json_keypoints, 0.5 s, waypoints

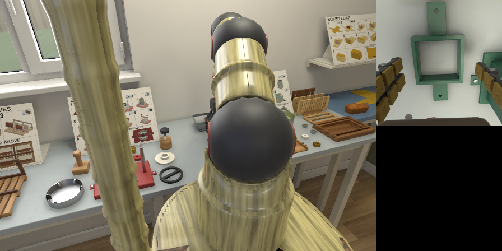R 771 -223 71, 1 -1 -100, 9 -100 1, 110. Base. Camera -240 148 690, 86 -17 -48, -22 -98 -4
{"arm": {"points": [769.8, -222.2, 191.4, 765.2, -158.5, 70.8, 776.6, -287.6, 71.9]}, "base": [0.0, 0.0, 0.000]}

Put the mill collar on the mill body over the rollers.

{"arm": {"points": [769.2, -222.6, 152.0, 764.3, -159.0, 31.5, 775.8, -288.0, 32.5]}}
